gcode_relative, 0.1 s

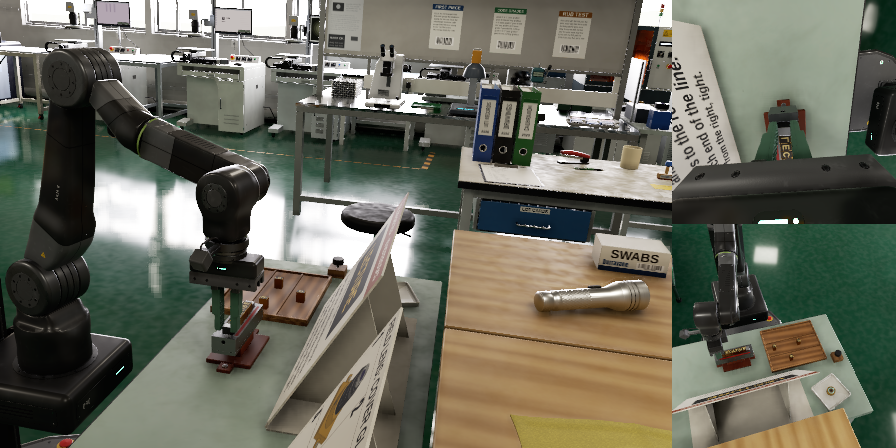R 501 -155 84, 0 0 -100, -100 1 0, 16. Camera 833 -1041 577, -17 93 -32, 98 19 6

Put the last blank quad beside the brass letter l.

G91 G1 X-0.2 Y0.2 Z-2.7 A0.0 B0.0 C0.0 S31.2
